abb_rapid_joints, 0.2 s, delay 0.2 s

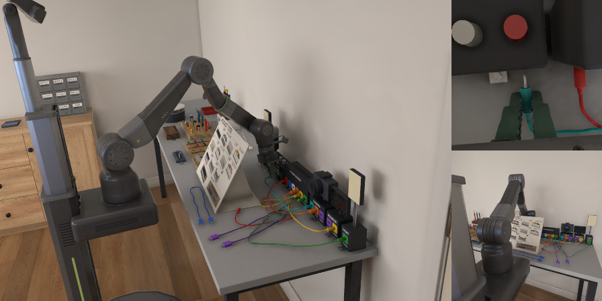R joints -9 62 69 -4 39 15, 702 25 847, 18 -1 -98, -6 -100 0, 11. Torso joints 513. Base. Camera 25 -1458 1619, 28 89 -37, 94 -33 -7
MoveAbsJ [-8.8,62.1,69.0,-3.5,38.8,15.0], vmax, fine, tool0;
g_MoveTo 10.6;
Set_torso [513.4];
Set_base [0.0,0.0,0.0];

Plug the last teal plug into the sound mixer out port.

MoveAbsJ [-8.6,63.1,66.4,-3.3,40.3,14.5], vmax, fine, tool0;
g_MoveTo 0.2;
Set_base [-0.1,0.0,0.0];
